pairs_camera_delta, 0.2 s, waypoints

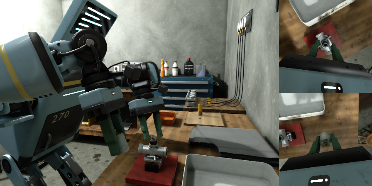R -43 109 395, 30 95 -1, -24 7 -97, 34. L 45 137 617, 21 97 -14, -86 11 -51, 39. Base. Camera 376, -3 -98 -18

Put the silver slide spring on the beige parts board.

R: position x=+0 y=+0 z=+0 rotation rx=+0.2 ry=-0.2 rz=+0.1 grip=-9 | L: position x=+0 y=+0 z=+0 rotation rx=-0.3 ry=-0.4 rz=-0.2 grip=-30 | base forward=+0 left=+0 turn_left=+0.0
